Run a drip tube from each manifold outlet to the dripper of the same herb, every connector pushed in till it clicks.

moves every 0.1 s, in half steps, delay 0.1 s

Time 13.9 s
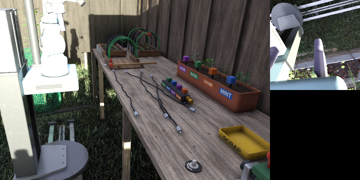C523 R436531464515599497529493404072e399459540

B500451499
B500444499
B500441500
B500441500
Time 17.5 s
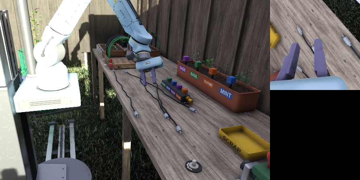C523 R522581446511575434403522508029e467479496

R568576533480452544500
R559572531490474525500
R545562524496490509500
R530546515
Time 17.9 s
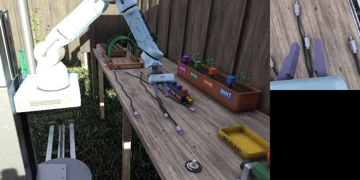C523 R533595451511571430401500485029e480491500

R519532510
R507516504
hold
hold
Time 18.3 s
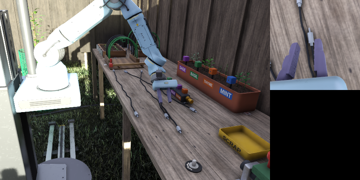C523 R537601453511571430401500484029e485497501

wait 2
R502510493500500500492
R507522486
R510534481500502502500
R508538482
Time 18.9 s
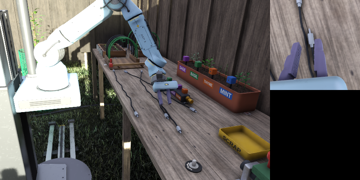C523 R538604451511571430401500484021e488501500

R507536486e517526486
R504530491
R501522496
R500516498
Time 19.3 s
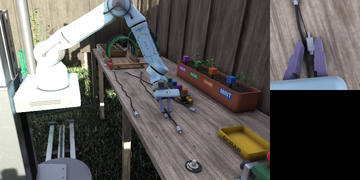C523 R539612448510571430401499485021e491506498

R494508499
R489504498
R487502499
R487506497
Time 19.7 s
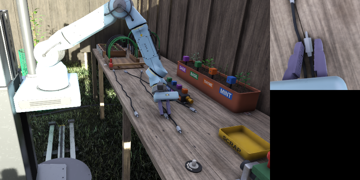C523 R538613448511571430401500485021e491506498

R491508498
R496510499
R498508499500500500479
hold
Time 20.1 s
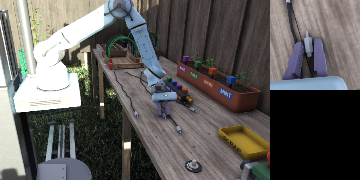C523 R536615448511571430401500485021e492507499

R500500500
hold
hold
hold
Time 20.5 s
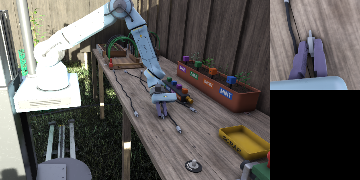C523 R536615448511571430401500485014e492507499

hold
hold
R501478506504498501500
R502452516509494504500
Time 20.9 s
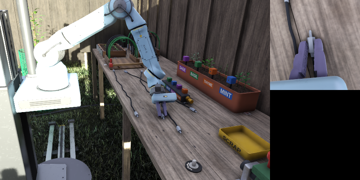C523 R536614448511571430401500485013e491506498

R504428526524484507500
R506418535539474507500
R507420539548472503500
R508434543550476496500
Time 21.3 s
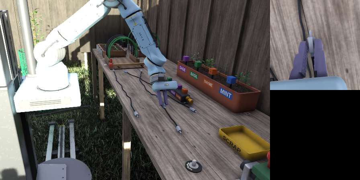C523 R537599454516584449404501471013e477489487

R511444547555484491500
R512448551556492487500
R513450556558500484500
R513454565562508485500
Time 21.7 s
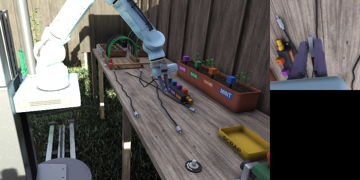C523 R539588463526595482408519465013e466484473

R513460565565516489500
R513468565564524493500
R513472565564528499500
R511478561563530506500
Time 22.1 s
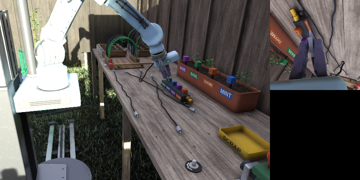C523 R543579479537589526408540494013e457489452

R512484559562532512500
R512486561559534517500
R513488571556532520500
R516492585551528523500
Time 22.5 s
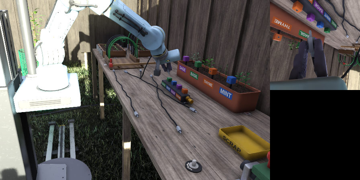C523 R546575490540576551408529528013e457496444

R520496600540520519500
R524502618519510510500
R523512622503504505500
R523524622498500509500
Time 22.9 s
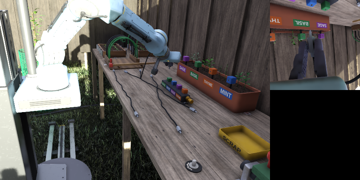C523 R550574512539565565412507547013e466502446

R520538610496500511500
R517550590496500509500
R511554565498500507500
R507552537499500504500
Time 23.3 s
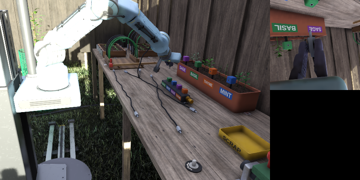C523 R556584537534570563412501547013e483505466

R503544520
R502528510
R501516504
hold
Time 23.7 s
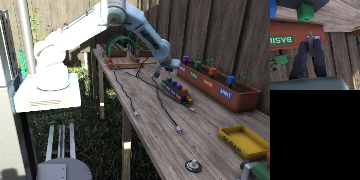C523 R556592542533570563412499547013e486510468

hold
R500500500
hold
hold
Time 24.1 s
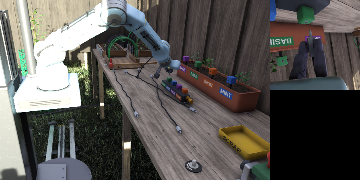C523 R556593542533570563412500547013e486510468

hold
hold
hold
hold
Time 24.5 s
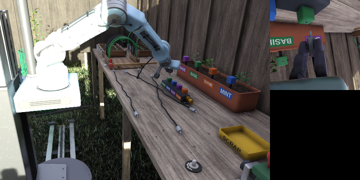C523 R556593542533570563412500547013e486510468

hold
hold
hold
hold
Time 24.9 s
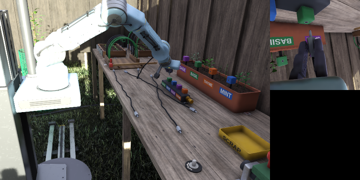C523 R556593542533570563412500547013e486510468

hold
hold
hold
hold
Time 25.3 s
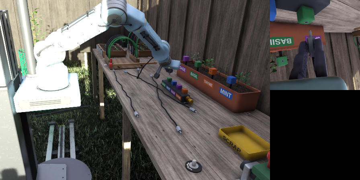C523 R556593542533570563412500547013e486510468

hold
hold
hold
hold
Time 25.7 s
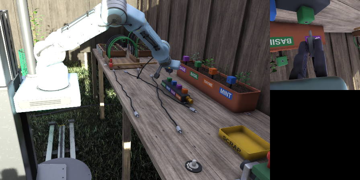C523 R556593542533570563412500547013e486510468

R501506498497500497500
R505512497495500495500
R504512499497500497500
R502508500
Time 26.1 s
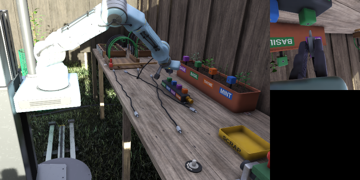C523 R557594541535571561412503547013e487510469

R500506498
R500508500
R500510500
R500510500
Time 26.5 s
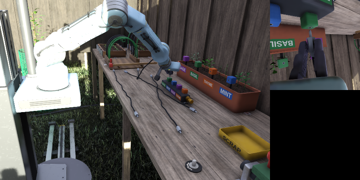C523 R557596541535571561412503547013e487511469

R500510500
R500508500
R500506500
hold
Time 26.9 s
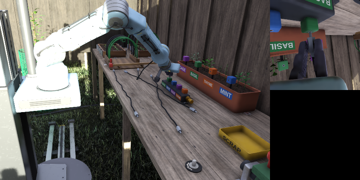C523 R557598541535571562412503547013e488513468

hold
R500510500
R500516500499502502500
R500522500
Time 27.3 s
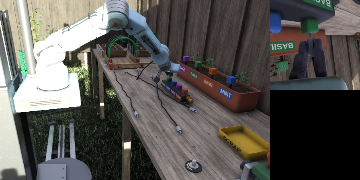C523 R557598541535570562412503547013e488513468

R498524499497500505500
R498528499
R498532499496500507500
R498526499
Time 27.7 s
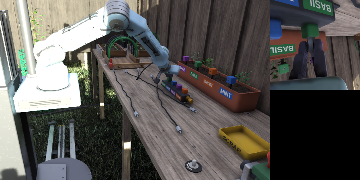C523 R557600541535571561412503547013e489514468

R498524499
R500514498499500502500
R500504500500500500500
R500500500
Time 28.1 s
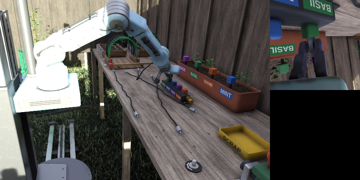C523 R557600541535571562412502547013e489514468

R500496500500500498500
R500494500
hold
hold
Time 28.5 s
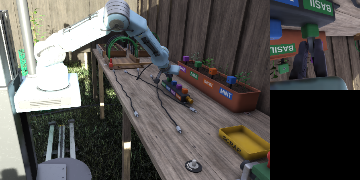C523 R557600541535571561412503547013e489514468

R500496500500500498516
R500498500500500500500
R498502500
hold
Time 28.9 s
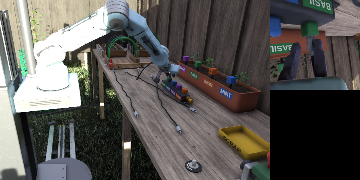C523 R557600541535571561412503547029e489514468

hold
hold
hold
hold
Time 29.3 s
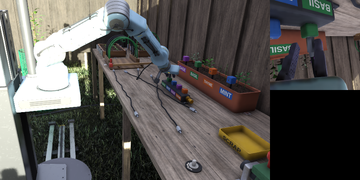C523 R557600542535571561412503547029e489514468

R490482484
R481464463498500499500
R485452436486496495500
R497452418474492494500e453426511
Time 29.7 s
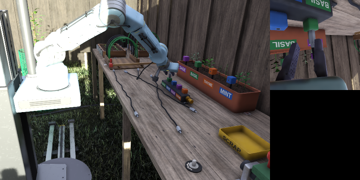C523 R554593534536573559411506546029e483507465

R509468416458488489500
R516486420448484488500
R520498427442482489500
R522500427438480490500
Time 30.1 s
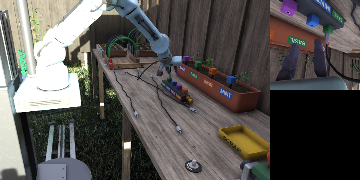C523 R556589516536587534408527530029e477493477

R520500427438478492500
R520500427439478494500
R518500428438480498500
R520500429436480501500
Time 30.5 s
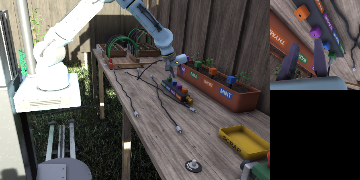C523 R560589500536593498407536499029e478489495

R519504432439478504500
R518508430440478506500
R518512430438480509500
R519518432439480511500
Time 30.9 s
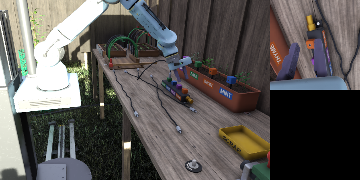C523 R563590484535587464408524470029e482494509

R520532427442482514500
R522546427447486513500
R519558440465490508500
R513560458482494504500
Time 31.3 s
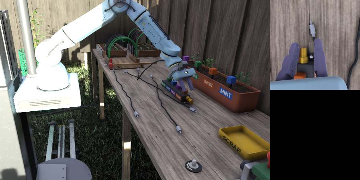C523 R567598469532572439410503456029e491507519

R508550471
R507534486498500500500
R503518495
hold
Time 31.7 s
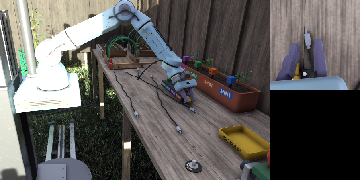C523 R568606465532571437411500455029e495514519

hold
hold
R511512495500500500494
R520522491
R520532491
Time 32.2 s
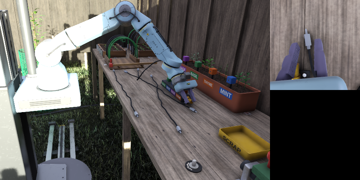C523 R570608465532571437411500455027e496517517

R516532496
R508526500
R502518500
R500508500
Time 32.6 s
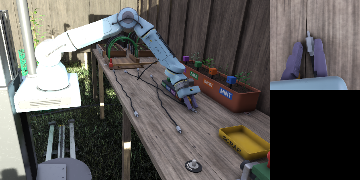C523 R572614464532571437411500455023e499523517

hold
hold
R500500500498500500477
hold
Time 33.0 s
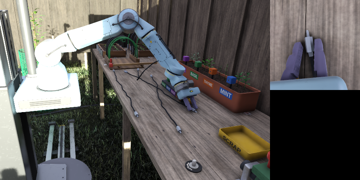C523 R572615464532571437411500455023e499523517

hold
hold
hold
hold
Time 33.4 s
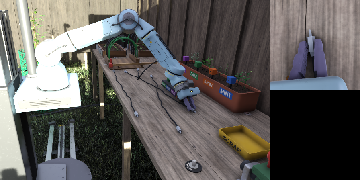C523 R573615464532570436411500455014e499523517

hold
hold
R499478504503496503500
R498454509510490506500
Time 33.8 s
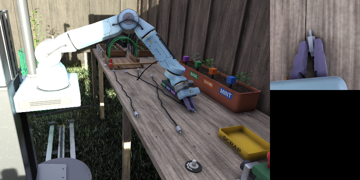C523 R573615464532570436411500455013e499523517

R497438515523478509500
R499434521535468510500
R497434523544468504500e451416382
R498438527552474496500e449436383
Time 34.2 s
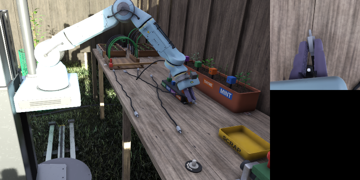C523 R572601467537583458420505440013e490504498

R499442531559484490500e449454383
R497446532563496487500e452470386
R496450536565508489500e457486389
R496454536566514490500e460502392
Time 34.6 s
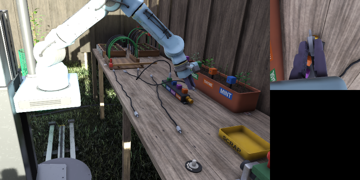C523 R572590475547588499427538443013e480497475

R496460534565520497500
R494464534564524503500
R494470534562526510500
R493474532561528516500
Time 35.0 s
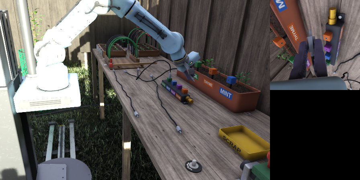C523 R571582481551581528422558474013e474499461

R494478534560530521500
R492482535557530523500
R490484537554528528500
R491484541553528531500
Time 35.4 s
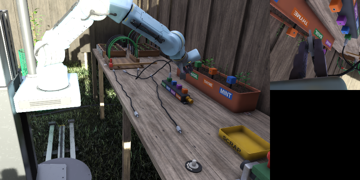C523 R569576490550569553414545522013e472504451

R487488559546524530500
R480494581537518526500
R477506602520512522500
R475524611503504520500
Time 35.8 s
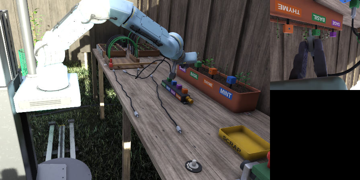C523 R566574505546560565413516547013e474505453

R476542598495500522500
R479560575493500524500
R486562546492500518500
R492556529495500512500
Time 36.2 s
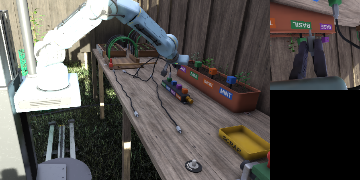C523 R562582523537567564412503547013e480503464

R497540513
R499528504
R499514502
hold
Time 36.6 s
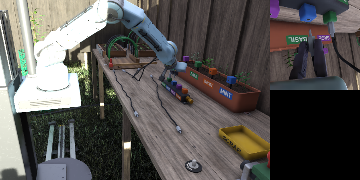C523 R561592527533571562412500547013e484507467

hold
hold
hold
hold
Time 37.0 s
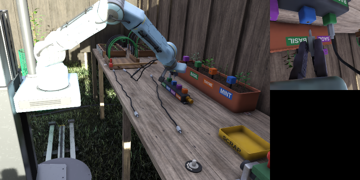C523 R561593527533571562412500547013e484507467

hold
hold
hold
hold
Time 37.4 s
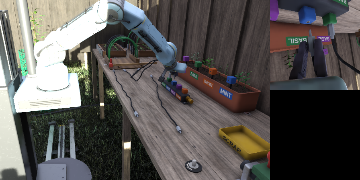C523 R561593527533571562412500547013e484507467

hold
hold
hold
hold
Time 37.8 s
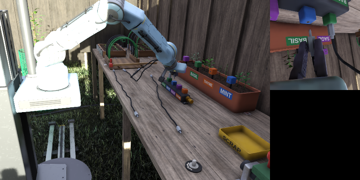C523 R561593527533571562412500547013e484507467

hold
hold
hold
R500508500498500499500
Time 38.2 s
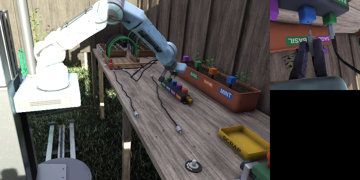C523 R561593527533571562412500547013e484507467

R502516500497500497500
R500516502
R500512500
R500510500
